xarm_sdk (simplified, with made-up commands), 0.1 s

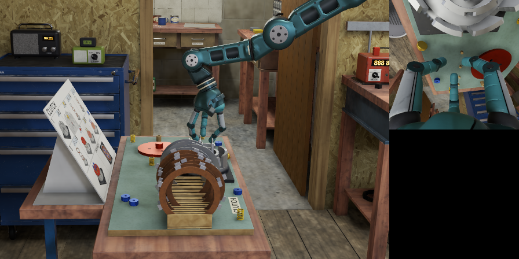R 571 -66 87, 12 -14 -98, 89 -43 17, 36, tips 0 -26 153, 23 13 153, -22 13 153. Base. Camera 581 1654 597, 1 -96 -27, -100 -2 2
arm.set_servo_cartesian([571.0, -65.7, 86.8, 170.4, 4.2, 63.7])
arm.set_gripper_position(206)
arm.move_thumb(0.0, -26.4, 152.5)
arm.move_index(22.9, 13.2, 152.6)
arm.move_middle(-22.4, 12.9, 152.8)
base.move(0.0, 0.0, 0.0)

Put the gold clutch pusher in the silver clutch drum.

arm.set_servo_cartesian([568.3, -70.3, 79.6, 171.2, 3.9, 83.0])
arm.set_gripper_position(209)
arm.move_thumb(0.0, -26.5, 152.5)
arm.move_index(23.5, 13.0, 152.9)
arm.move_middle(-22.5, 13.1, 153.1)
